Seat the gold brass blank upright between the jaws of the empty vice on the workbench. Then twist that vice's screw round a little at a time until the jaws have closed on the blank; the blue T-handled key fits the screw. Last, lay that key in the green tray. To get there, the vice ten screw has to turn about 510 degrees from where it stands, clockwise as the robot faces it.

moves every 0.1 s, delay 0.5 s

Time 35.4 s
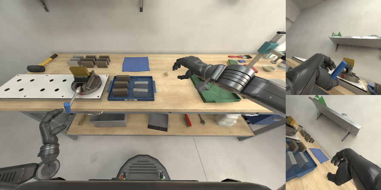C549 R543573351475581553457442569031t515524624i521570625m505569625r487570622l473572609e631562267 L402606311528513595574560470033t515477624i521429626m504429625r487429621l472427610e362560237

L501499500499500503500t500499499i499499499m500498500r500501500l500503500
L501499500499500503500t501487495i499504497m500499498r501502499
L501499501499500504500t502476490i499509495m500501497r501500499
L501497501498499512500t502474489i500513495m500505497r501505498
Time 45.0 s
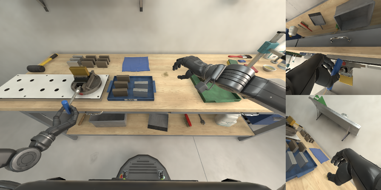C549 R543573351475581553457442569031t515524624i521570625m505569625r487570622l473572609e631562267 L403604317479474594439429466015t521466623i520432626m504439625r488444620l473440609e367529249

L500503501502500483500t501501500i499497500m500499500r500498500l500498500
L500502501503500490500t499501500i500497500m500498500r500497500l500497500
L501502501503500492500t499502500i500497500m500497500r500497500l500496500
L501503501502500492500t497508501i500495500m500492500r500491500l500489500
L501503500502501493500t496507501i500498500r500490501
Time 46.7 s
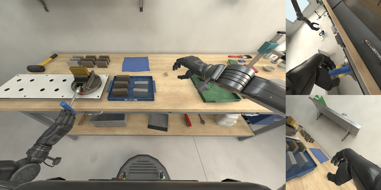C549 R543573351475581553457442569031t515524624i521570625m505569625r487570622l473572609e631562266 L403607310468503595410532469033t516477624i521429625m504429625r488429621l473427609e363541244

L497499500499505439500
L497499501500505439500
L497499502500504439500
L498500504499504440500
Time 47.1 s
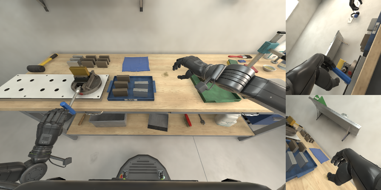C549 R543573351475581553457442569031t515524624i521570625m505569625r487570622l473572609e631562266 L403606310488524596464589473033t515477624i521429625m504429625r488429621l473427609e362549240

L498500511499504449500
L499499517500503459500
L500499518500502476500
L501498515500501491500t500498500i500503500m500503500r500502500l500503500
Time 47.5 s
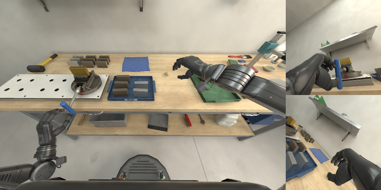C549 R543573351475581553457442569031t515524624i521570625m505569625r487570622l473572609e631562266 L402606310516523596542586472033t515477624i521429625m504429625r488429621l473427609e362557238

L500498509t500493500i500509500m500508500r500508500l500508500
L500499503499500502500t500489500i500512500m500512500r500511500l500512500
L500499501499500503500t500489500i500511500m500511500r500512500l500511500
L501499500499500503500t500502500i500500499m500505500r500505500l500505500
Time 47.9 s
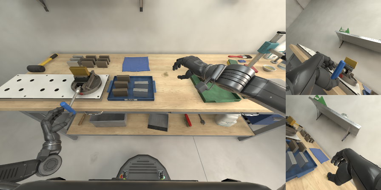C549 R543573351475581553457442569031t515524624i521570625m505569625r487570622l473572609e631562266 L402606314532506595585541469033t515477624i521429625m504429625r488429621l473427609e362560237

L501498501499500503500t500495498i500507498m500500499r500506500l500505500
L501498501499500503500t501482494i499512496m500502498l500503500
Lt502472490i499518494m500505497
Lt502469488i499519493m500507497
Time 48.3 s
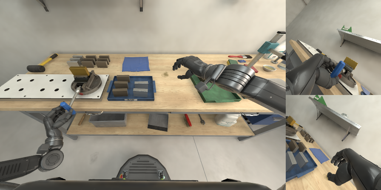C549 R543573351475581553457442569031t515524624i521570625m505569625r487570622l473572609e631562266 L402605317532506594586539468020t515472625i521435626m504438625r488437622l473436609e363561237

Li499520493
Lt502472489r500504498
hold
L501499500500500496500
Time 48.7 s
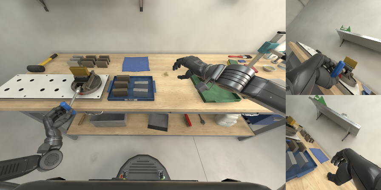C549 R543573351475581553457442569031t515524624i521570625m505569625r487570622l473572609e631562266 L402605317532508594585542468017t516470624i521436626m504440625r488444622l473443609e362560237

L500500500500500489500
L500500500499501484500
L500500500499501482500
L500499500498501485500
L500498499498500491500
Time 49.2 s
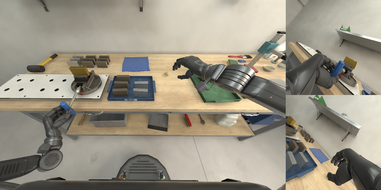C549 R543573351475581553457442569031t515524624i521570625m505569625r487570622l473572609e631562266 L402605317532508594585542468017t516470624i520436626m504440625r488446621l473443609e362560237

L500497497497500496500t505471488i500516494r501505498
L500496496
L501497496498501499500
hold
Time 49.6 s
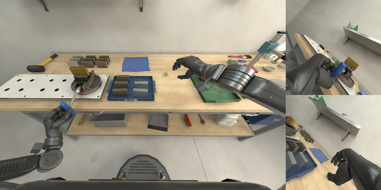C549 R543573351475581553457442569031t515524624i521570625m505569625r487570622l473572609e631562266 L402605317534502594592522467017t513471624i520438626m504440625r487443622l473443609e362559237

L500499497500500500500
hold
Lt506471489i500517494
hold
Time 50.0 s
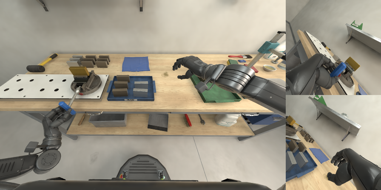C549 R543573351475581553457442569031t515524624i521570625m505569625r487570622l473572609e631562266 L402604316534503594593516466017t513471624i520438626m504440625r487443621l473443609e362556238

L500495499497501504500
L499492500495501507500
L499493500496501507500
L500497499
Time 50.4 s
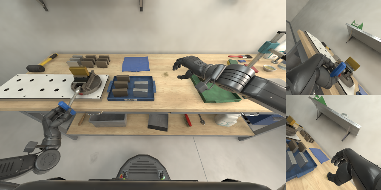C549 R543573351475581553457442569031t515524624i521570625m505569625r487570622l473572609e631562266 L402604316534504594593516466017t513470624i520438626m504440625r487443621l473443609e362555238

L501499498
L501499498500500501500
hold
hold
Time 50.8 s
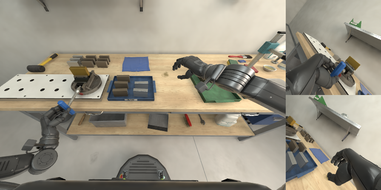C549 R543573351475581553457442569031t515524624i521570625m505569625r487570622l473572609e631562266 L402602317535510593591520464017t515470624i521437626m504440625r488444621l473443609e362551240

L500499502
L500499505
L501498506500500501500
L501499505t503478492i500513495m500505498r500502499
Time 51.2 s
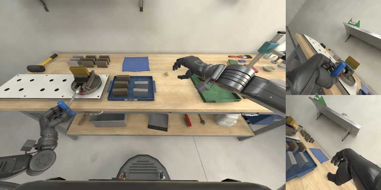C549 R543573351475581553457442569031t515524624i521570625m505569625r487570622l473572609e631562266 L402602316535511593591522464017t515470624i521437626m504440625r488444621l473443609e362549240

L501501503502500499500t501492498i500505499m500502499r500501500
L500503501505500497500t500501500i500499500m500499500r500499500l500499500
L501504500506500497500t500501500m500498500r500498500l500498500
L501505500506500497500t500501500i500498500m500497500r500497500l500497500
L501505500506500497500t500501500i500497500m500497500r500497500l500497500
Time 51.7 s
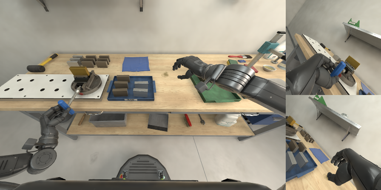C549 R543573351475581553457442569031t515524624i521570625m505569625r487570622l473572609e631562266 L402602317534512593590522464017t515470624i521437626m504440625r488444621l473443609e362550240

L501505499506500497500t500504500i500494500m500494500r500493500l500493500
L501505499506500497500t500505499i500494499m500493500r500490500l500492500
L500505499506500497500t500495500i500506499m500503500r500502500l500502500
Lt500489500m500507500r500504500
